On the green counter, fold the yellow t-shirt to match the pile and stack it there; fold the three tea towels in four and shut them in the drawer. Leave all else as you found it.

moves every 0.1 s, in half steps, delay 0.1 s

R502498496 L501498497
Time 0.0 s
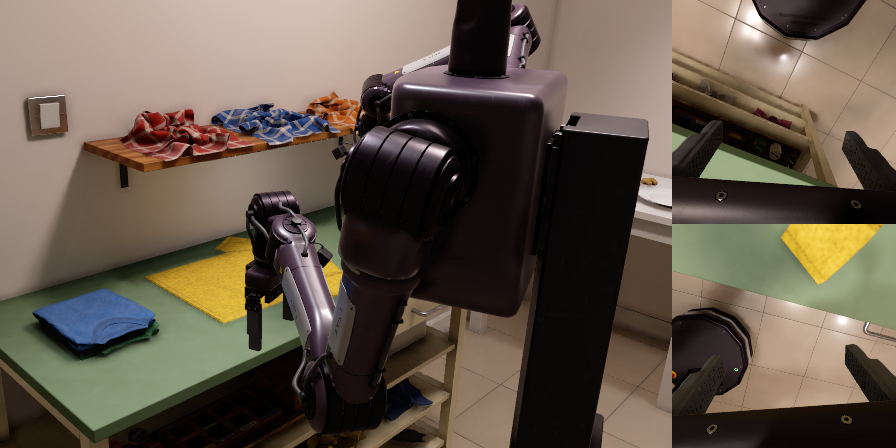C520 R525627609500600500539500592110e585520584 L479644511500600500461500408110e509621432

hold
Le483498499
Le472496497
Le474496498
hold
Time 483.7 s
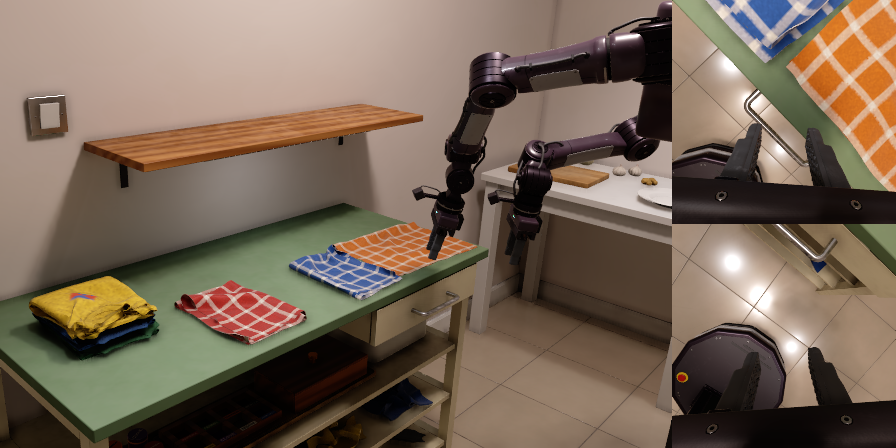C520 R620663654488599507503493600046e699587683 L569663659478597509504492600040e583543598

R504498473479524497500 L505498497477522498500
R503498486487514499500 L504498499486514500500
L504498499496504501503
hold
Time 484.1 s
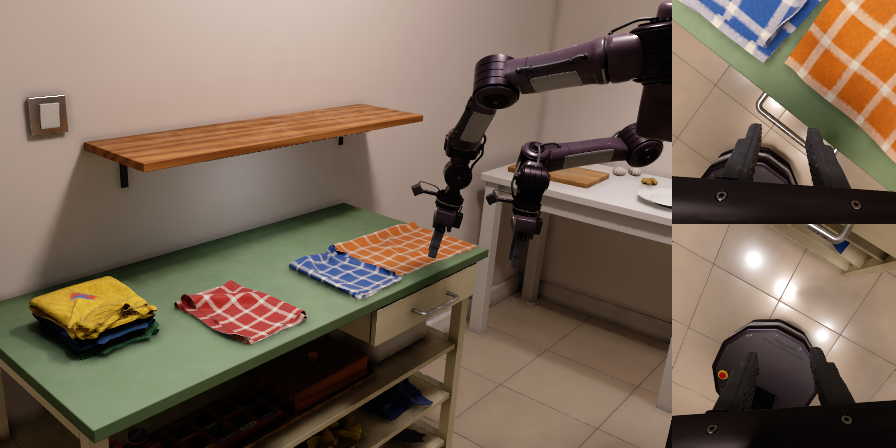C520 R620663649491600497516505599046e699590678 L569663660479598499517505599040e586545604

L501498497
hold
hold
hold
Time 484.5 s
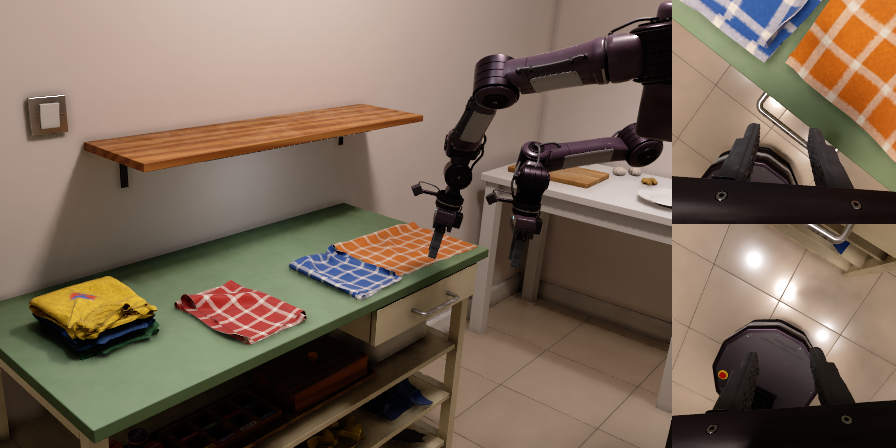C520 R620663649491600497516505599046e699589678 L569663659479598499516504599043e586545604

hold
B501501498
B506503491
B514506481
B522509472
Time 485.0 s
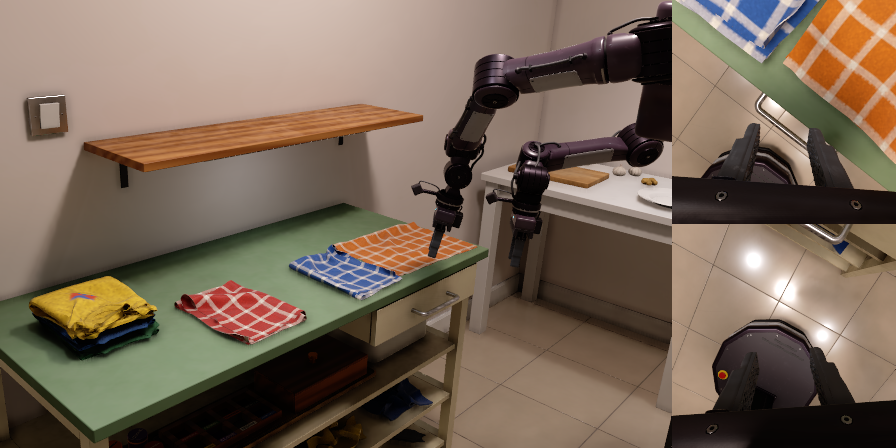C520 R620663650490599497517505598046e699589678 L569662661479598499517504598043e585545606

B528512464
B534514456
B539516449
B543517444
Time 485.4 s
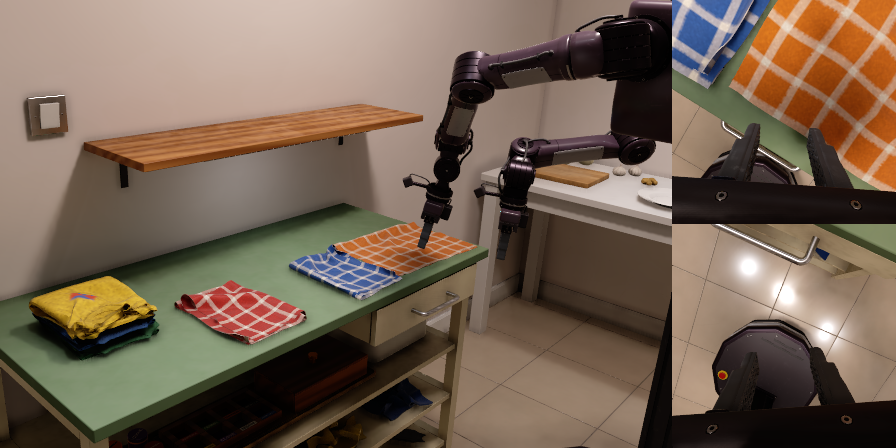C520 R613663664490600498527505596046e695589682 L564663680479598502528504596043e575545623

B546518441
B547518439
B547518438
B546518440
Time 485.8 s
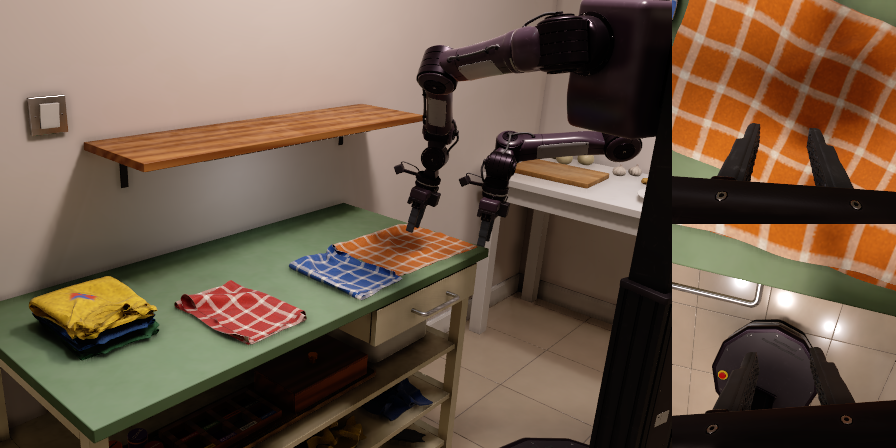C520 R607663687490600500544505590046e691589690 L562663711480598505545504589043e562545653

B544517443
B541516447
B536514453
B531513460
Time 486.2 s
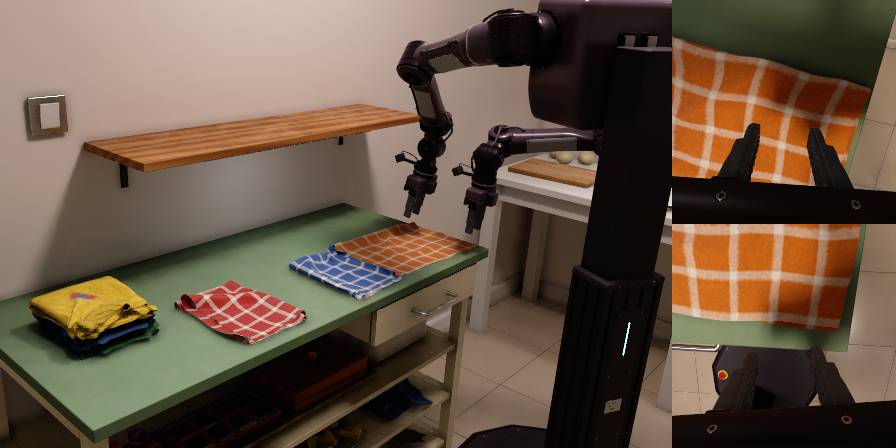C520 R605663710490600501559505580046e689589699 L565663742481598509560504580043e555545685

B525510468
B518508476
B510504486
hold
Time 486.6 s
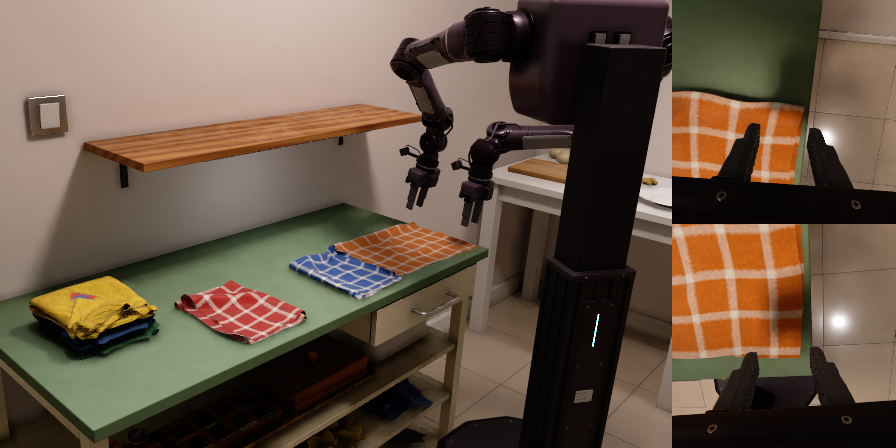C520 R605663724491600502567505574046e688590704 L569663760482598510568504574043e553544704

hold
hold
hold
hold
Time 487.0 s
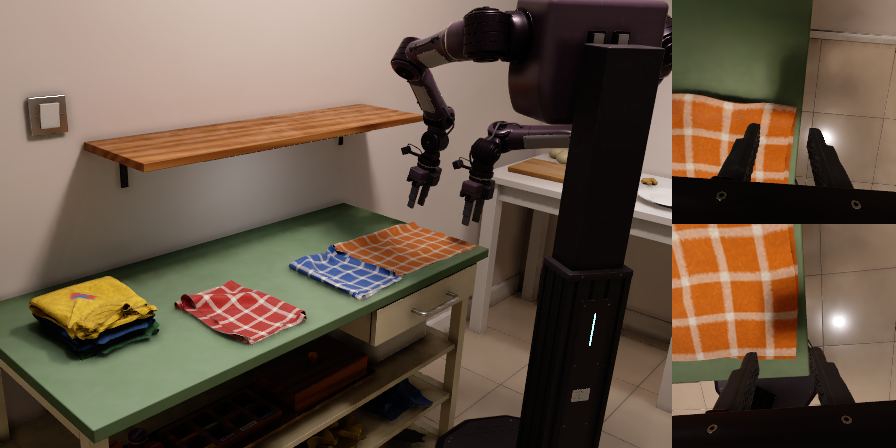C520 R606663724490599503568505573046e688590704 L570662761482598511568504573043e553544706

hold
hold
hold
hold
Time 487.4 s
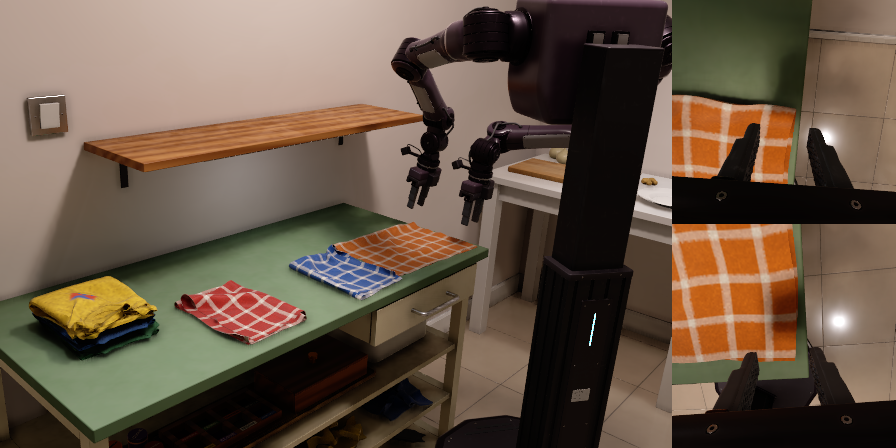C520 R606663725490600502568505573046e688589704 L569663761482598511568504573043e553545706

hold
R503512498 L502512496
R503528498500500500497 L503528493500500500497
R506544494 L503544491
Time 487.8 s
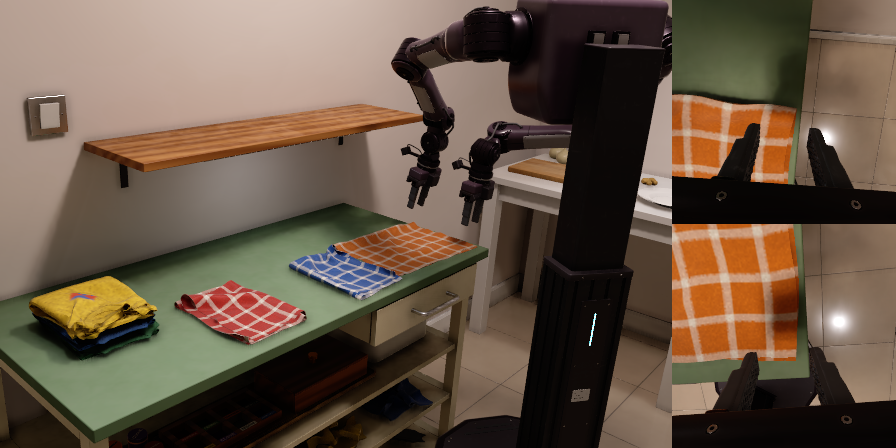C520 R606664725490600503568505573046e688589704 L570664761482598511568504573043e554545706

R504552492 L503550491
R506552494 L505548489501498502500
R504542495 L503540493e524544489
R502528496 L502528496e517536489
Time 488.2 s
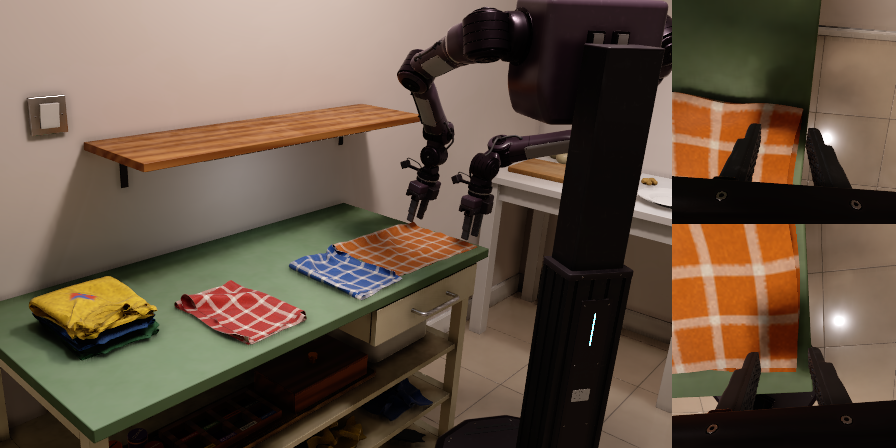C520 R607675724491600502568504573043e688590704 L570674759482598510568505574040e558553705

R502516499 L499516496e512524492
R501508497 L501508497
R501504497 L501506497
R502502499
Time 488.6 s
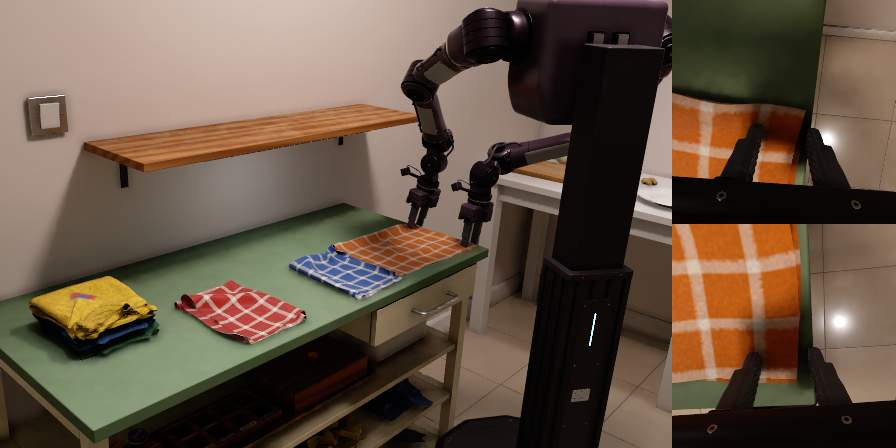C520 R607680724491600503568505573043e688590704 L570679759482598511567505574040e560559703

hold
hold
R501502497500500500496 L501502497500500500497
R499502496500500500493 L499502496500500500494
R498502494 L498502494
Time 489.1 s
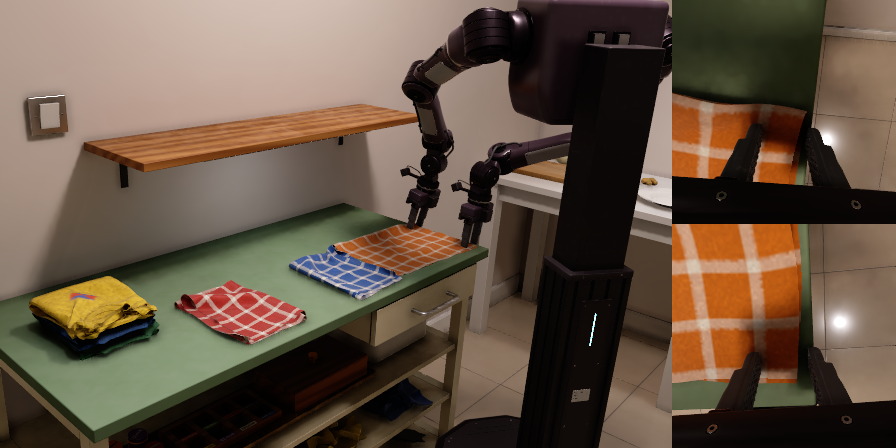C520 R607680724490599502568505573043e687590704 L570679759482598511567504574040e560559703

R497502492500500500489 L497502492500500500493
R497502492 L497502492
R498502494502500499492 L497502492500500500496
R499502496 L497502492
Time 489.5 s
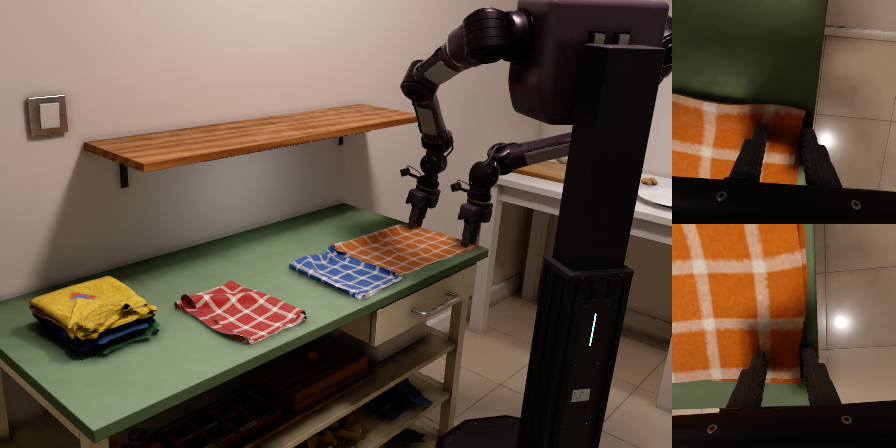C520 R606680723490599502568505574032e687590704 L570679759482598511568504574031e559558703

R499502496500500500497 L498502494500500500497
L497502492
R499504496500500500496 L497502492500500500497
R498504494 L496502493
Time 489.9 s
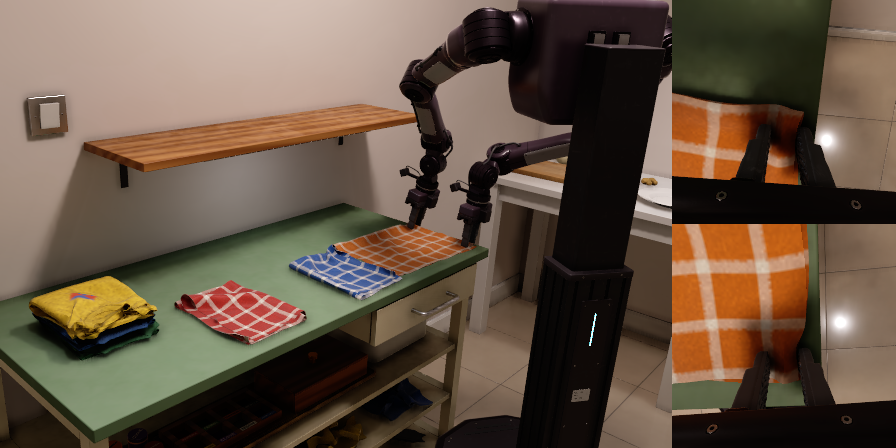C520 R606680723490599502568505574026e687590704 L569679758482598511568504574024e559558703

R500502493502500499496 L496502493500500500497
R499504491
R500504493500500500497 L498502494500500500497
R500504493 L497502492
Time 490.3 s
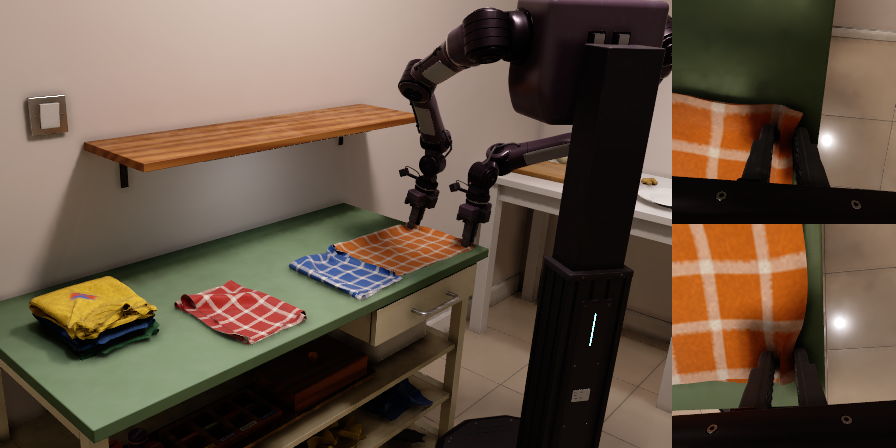C520 R605680722490599503568504574018e686590704 L569679758482598511568504574018e558558702

R500504493499500498492 L496502493500500500493
R496504491499500498492 L493502490500500500493
R495504489500500500500 L493502490500500500495
L495502492500500500495
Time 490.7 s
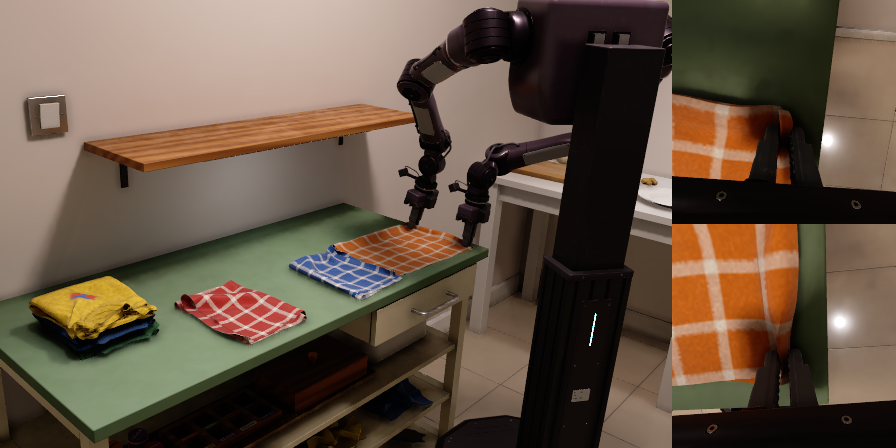C520 R604679721491600503568504573008e685590703 L568679757482598511568504573010e557558702

hold
hold
R500502493
L496500493
R498500494 L496498493
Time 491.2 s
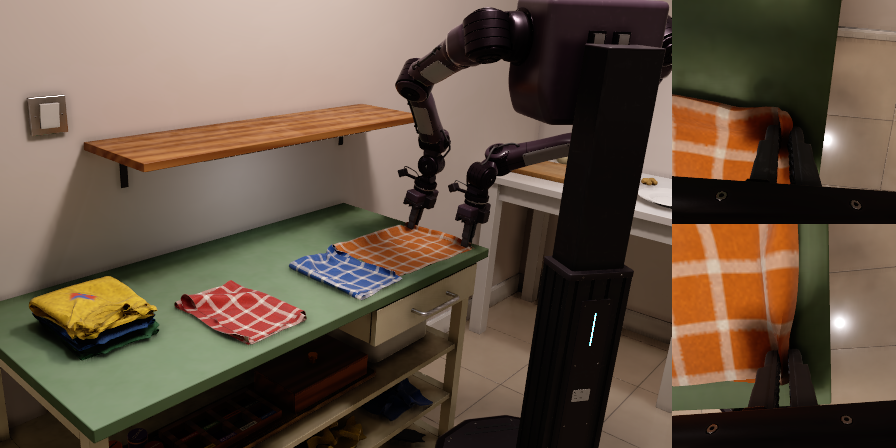C520 R604679721491599503568504573008e685590703 L568679756482598511568504573009e556558702

R500498493
R501494494 L499492496
R503488498 L501486497
R502482499 L500482500
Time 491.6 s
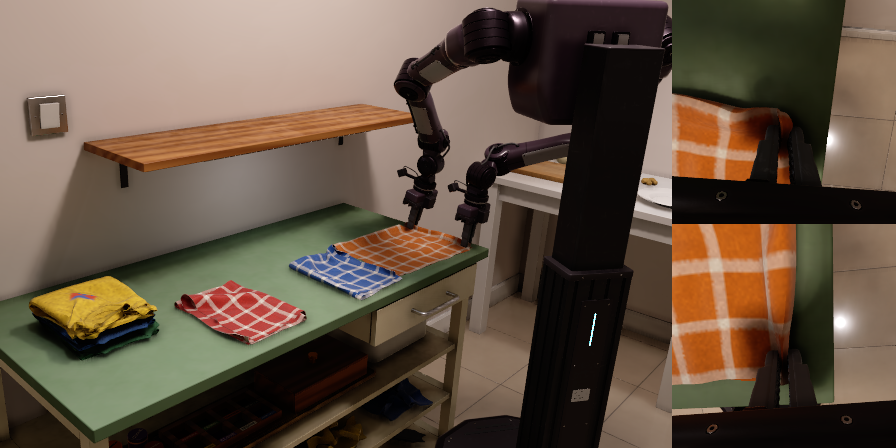C520 R604679720490600503568504573007e686590703 L567679756482598511568504573009e555557701

R502480499 L502478499
R502486499 L502484499
hold
hold
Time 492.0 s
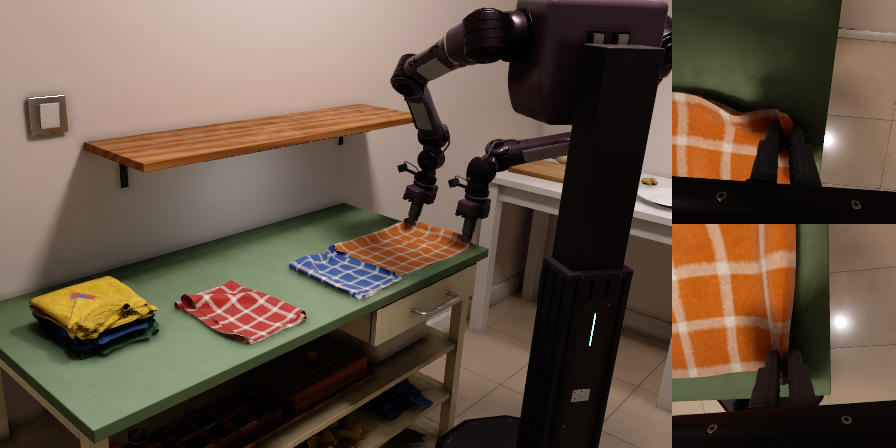C520 R604676720490599503568504573007e686590703 L567675756482598511568504573009e553555702

hold
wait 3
L502500499
hold
L502498499
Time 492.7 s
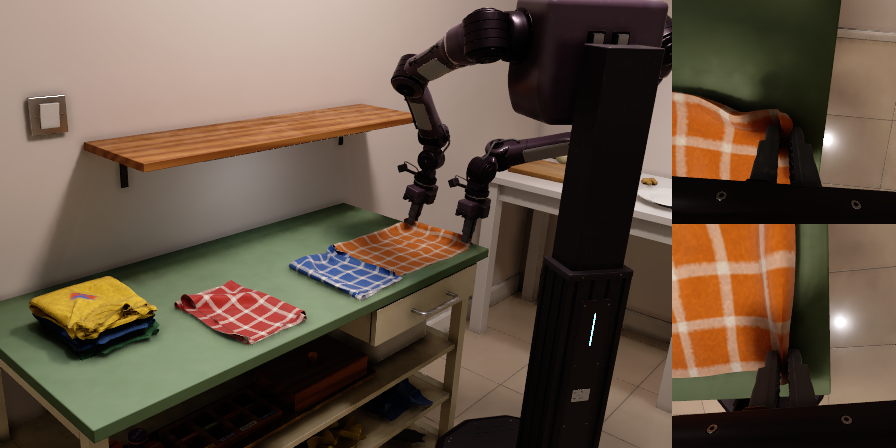C520 R604676720490600503568504573007e686590703 L567676756482598511568504573009e553555702

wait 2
R498490494 L497490495
R493480490502500499500 L493478490
R490468485 L490466485502500499500
R486458483e484498498 L485460481
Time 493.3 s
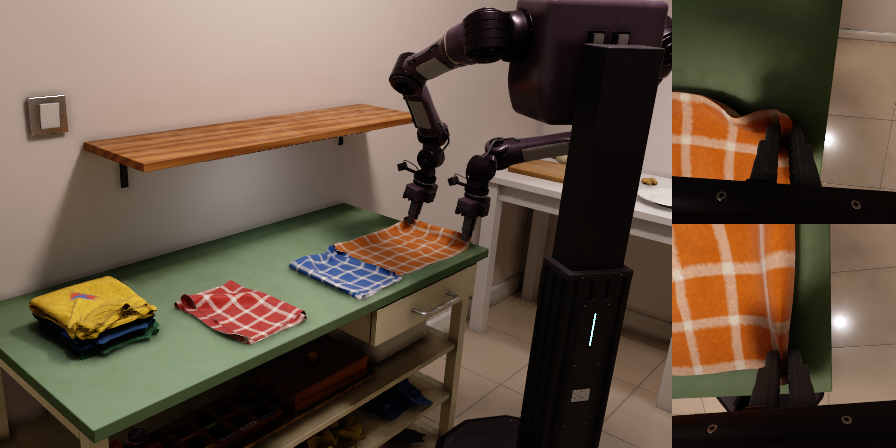C520 R603674720491600503568504574007e686591702 L567673755482598511568504573009e551553701

R483454482502500499500 L484456479502500499500
R485456484 L485456481
R488466486501500497500 L488464486501500497500
R495476492 L492476488
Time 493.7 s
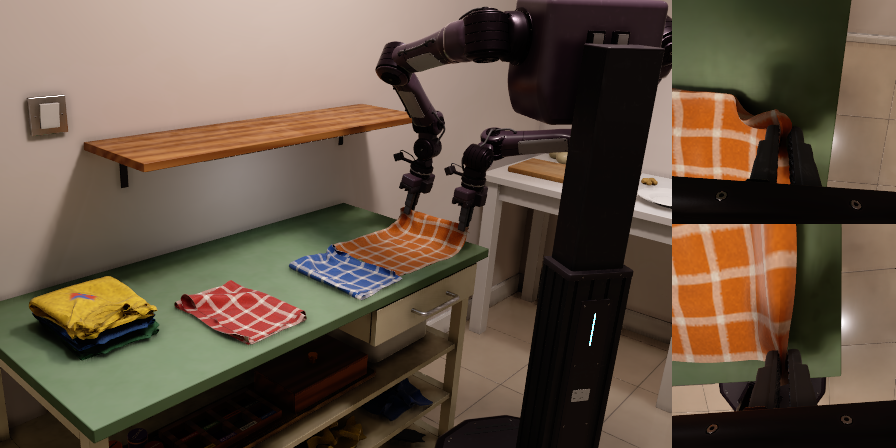C520 R599664716491600504568503574007e683591701 L563664751483598513568503573009e541546698

R498488494 L497488492500500500500
hold
hold
hold
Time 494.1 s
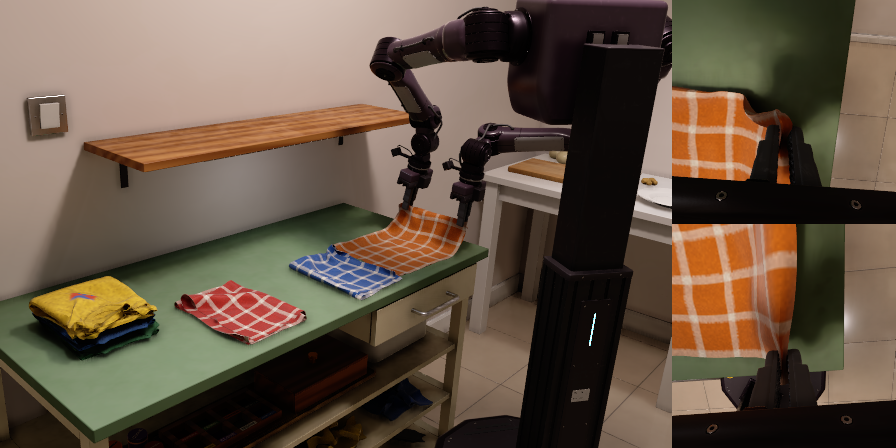C520 R598661715492600504568502574007e681591699 L562661750484598513568502573009e538544696

R502498499
B499502500
B494510500
B487522500
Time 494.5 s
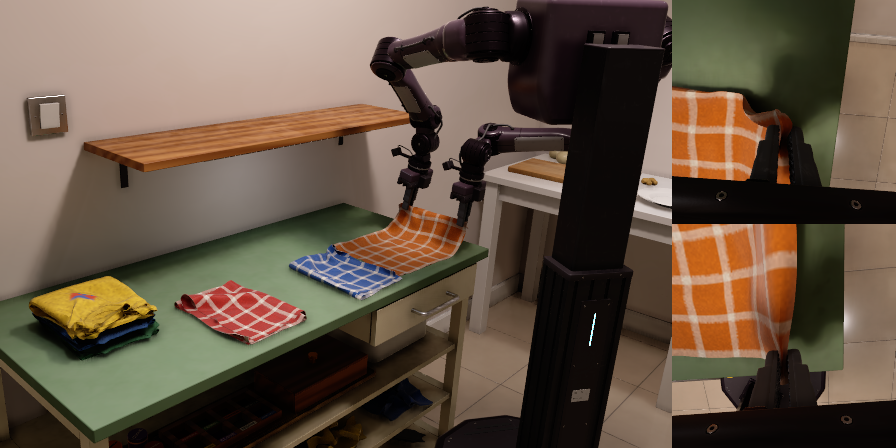C520 R598661715492600504568502574007e680591699 L562661750484598513568502573009e538544696

B480533500
B475542501
R495498492502500499500 B471548501
B469551501
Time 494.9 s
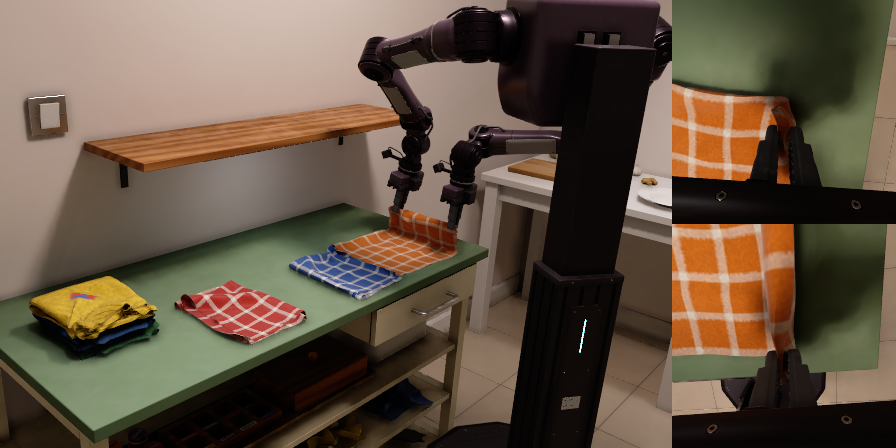C520 R587661704492600504568502574007e669591688 L551661739483598512568502573009e527544685

B469551501
B471548500
B474543500
B479535501
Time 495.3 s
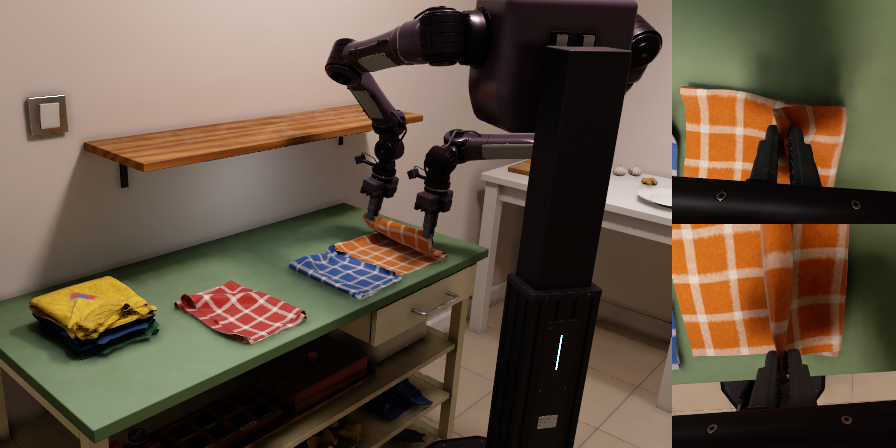C520 R568661685493600505568501574007e651591670 L531661720484598513568502574009e508544666

B485525501
B493513500
hold
hold
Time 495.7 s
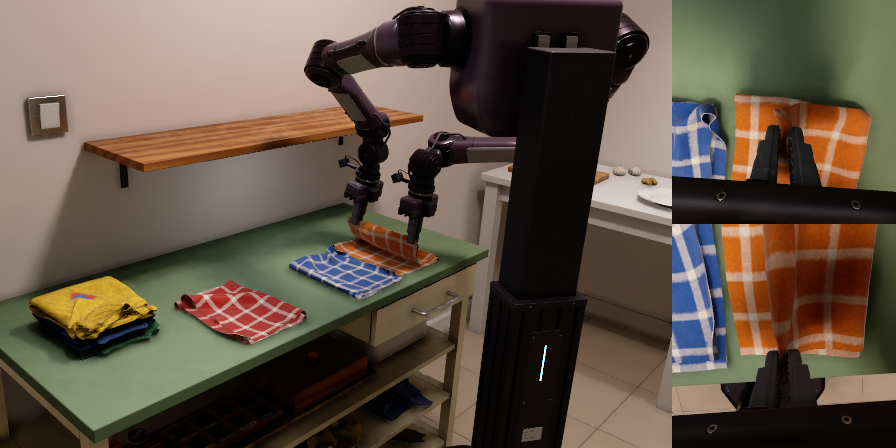C520 R558661675493600505567501574007e642591661 L521661710484598513568501574009e499544657

hold
hold
hold
hold
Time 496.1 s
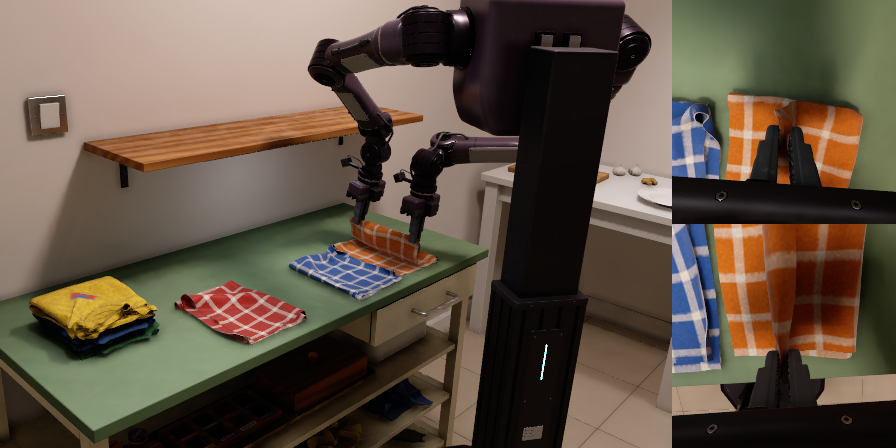C520 R559661677492600504568502574007e642591661 L523661712483598512568502574009e499544657

R501498497
hold
hold
hold
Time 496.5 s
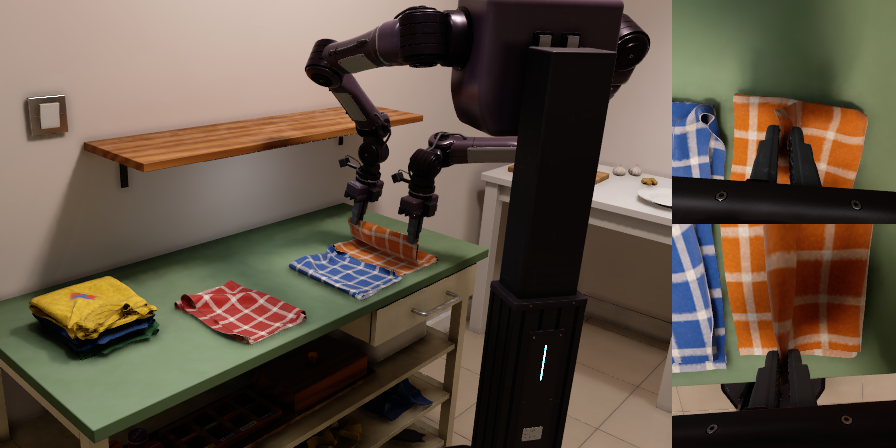C520 R558661676493600505567502574007e641591661 L522661711484598513568502574009e499544657

hold
R495506492 L496506493505500497500
R488516486502500499500 L491514489507502493500
R483524482 L486520483509502492500
